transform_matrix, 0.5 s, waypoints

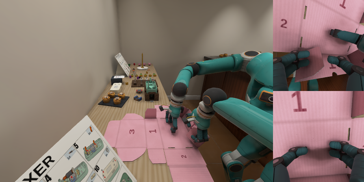R 561 -32 4, 11 -4 -99, 2 -100 4, 49, tips 0 -33 130, 12 33 132, -12 33 132. L 488 71 58, 7 -34 -94, 19 -92 34, 41, tips 0 29 130, 12 -28 131, -12 -29 131. Base. Camera 724 537 479, 4 -91 -40, -100 -3 -3
right matrix: 0.994 0.019 0.107 0.561 0.024 -0.999 -0.041 -0.032 0.106 0.043 -0.993 0.004; gripper: 0.049; thumb: 0.000 -0.033 0.130; index: 0.012 0.033 0.132; middle: -0.012 0.033 0.132
left matrix: 0.979 0.191 0.068 0.488 0.202 -0.920 -0.336 0.071 -0.002 0.343 -0.939 0.058; gripper: 0.041; thumb: 0.000 0.029 0.130; index: 0.012 -0.028 0.131; middle: -0.012 -0.029 0.131
base: 0.000 0.000 0.000

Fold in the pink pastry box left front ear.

right matrix: 0.994 0.021 0.106 0.561 0.026 -0.999 -0.041 -0.032 0.105 0.044 -0.994 -0.008; gripper: 0.058; thumb: 0.000 -0.041 0.134; middle: -0.012 0.035 0.136
left matrix: 1.000 0.023 -0.002 0.465 0.020 -0.938 -0.346 0.047 -0.010 0.346 -0.938 0.038; gripper: 0.040; index: 0.012 -0.029 0.131; middle: -0.012 -0.028 0.131
